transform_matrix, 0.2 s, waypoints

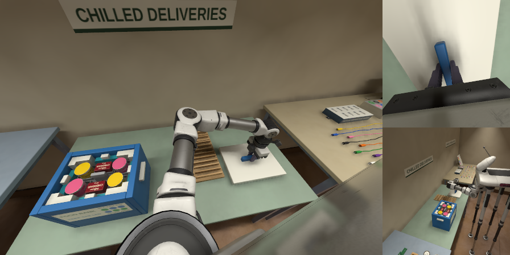R 479 -489 47, 0 2 -100, -98 22 0, 20. Base. Camera 246 -32 658, 66 -28 -70, -39 -92 0
matrix: -0.219 -0.976 0.003 0.479 -0.975 0.219 0.015 -0.489 -0.016 0.000 -1.000 0.047; gripper: 0.020
base: 0.000 0.000 0.000

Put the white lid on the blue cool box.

matrix: -0.214 -0.977 0.003 0.486 -0.977 0.215 0.014 -0.471 -0.015 0.000 -1.000 0.107; gripper: 0.011
